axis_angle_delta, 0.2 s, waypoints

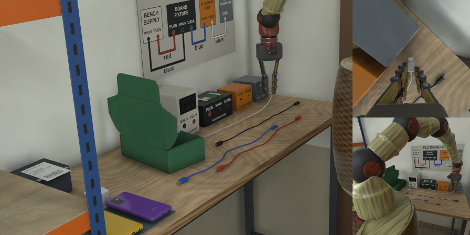R 749 -114 55, 0 0 -100, -41 -91 0, 16. Camera -880 1121 617, 85 -43 -31, -47 -88 -7

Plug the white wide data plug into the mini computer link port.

position: 0.2 -0.3 0.6; rotation: 0.03 -0.01 1.00 9.5; gripper: 0.0
